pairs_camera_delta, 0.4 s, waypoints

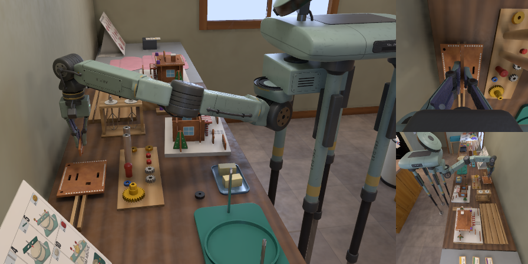R -382 27 1156, 0 89 45, 98 -7 16, 5. Base. Camera 678, 1 -89 -45

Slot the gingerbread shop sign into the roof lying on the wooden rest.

position x=-11 y=+67 z=-19 rotation rx=-0.3 ry=-0.1 rz=+0.1 grip=-5 | base forward=+0 left=+0 turn_left=+0.0
